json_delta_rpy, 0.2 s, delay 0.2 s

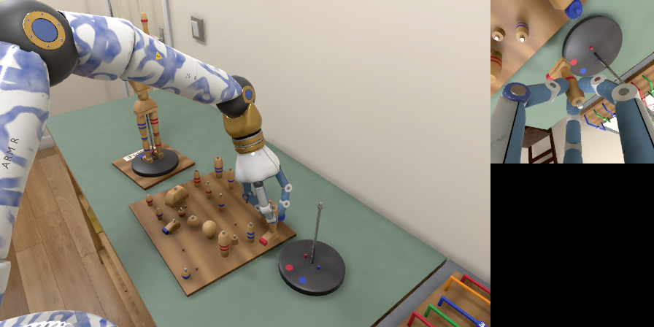R 561 121 134, 10 -34 -93, 32 -88 36, 14, tips 0 -13 144, 13 9 145, -13 9 145. Base. Camera 204 -283 624, 48 67 -56, 81 -59 -1

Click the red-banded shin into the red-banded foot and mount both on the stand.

{"arm": {"position": {"x": 15.2, "y": -16.5, "z": -8.0}, "rotation": {"roll": 0.3, "pitch": -0.2, "yaw": -1.2}, "grip": 0.07}}
